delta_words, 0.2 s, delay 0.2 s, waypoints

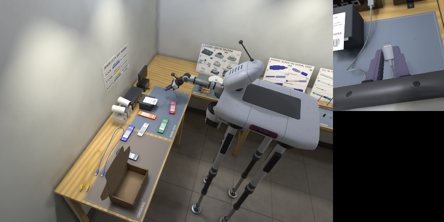R 71 1157 1472, -71 69 15, 21 0 98, 19. Base. Camera 1276, 4 70 71, 100 -6 0

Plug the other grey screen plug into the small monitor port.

R left 48 down 31 away 80 tipaway 1 cw 6 close 18 B500500500
